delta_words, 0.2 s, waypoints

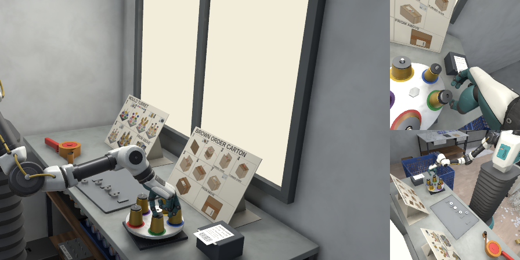R -61 694 1221, -1 100 1, 100 1 0, 32, tips 8 24 124, 24 71 125, 7 71 125, -10 40 66, -21 39 60. Base. Camera 827, 2 31 95, 100 -7 0

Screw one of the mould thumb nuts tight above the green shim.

R left 7 away 12 tipaway 0 open 1t510499501i500499500m500500500r500500499l500501499 B500500499
